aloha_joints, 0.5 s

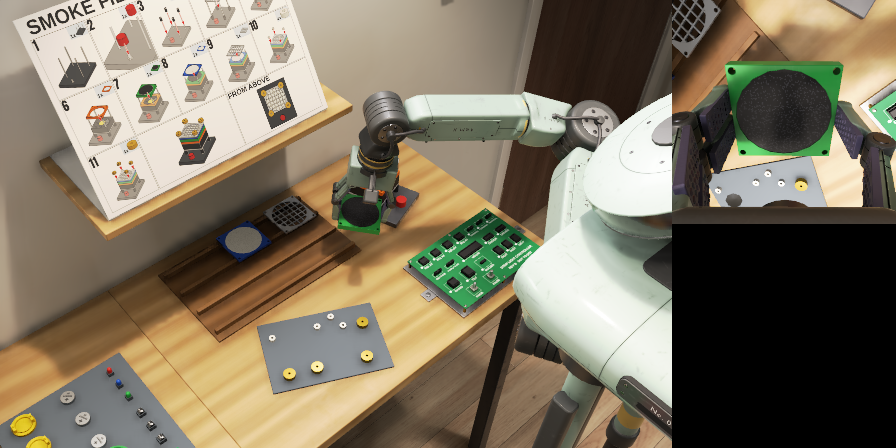R joints 60 107 -71 118 -74 91 -75, 659 34 127, 17 4 -98, -67 -73 -15, 79. Torso joints 570. Base. Camera -129 732 1164, 54 -44 -71, -62 -78 1
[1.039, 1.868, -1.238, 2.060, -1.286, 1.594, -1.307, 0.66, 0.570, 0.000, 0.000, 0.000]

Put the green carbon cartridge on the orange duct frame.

[1.030, 1.887, -1.327, 1.671, -1.249, 1.718, -1.356, 0.59, 0.570, 0.000, 0.000, 0.000]
